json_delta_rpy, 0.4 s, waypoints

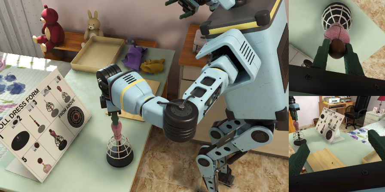R 440 -181 398, 43 90 -7, 88 -40 26, 110. L 379 503 240, -1 0 -100, -64 77 1, 27. Base. Camera -107 1126 1040, 37 -66 -66, -88 -48 -2

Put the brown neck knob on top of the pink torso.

{"right": {"position": {"x": 0.3, "y": -0.3, "z": 1.1}, "rotation": {"roll": -0.1, "pitch": 0.1, "yaw": 0.0}}, "left": {"position": {"x": -0.7, "y": -0.5, "z": -3.4}, "rotation": {"roll": -0.2, "pitch": 0.2, "yaw": -0.6}, "grip": 0.20}, "base": {"forward": 0.0, "left": -0.3, "turn_left": 0.0}}
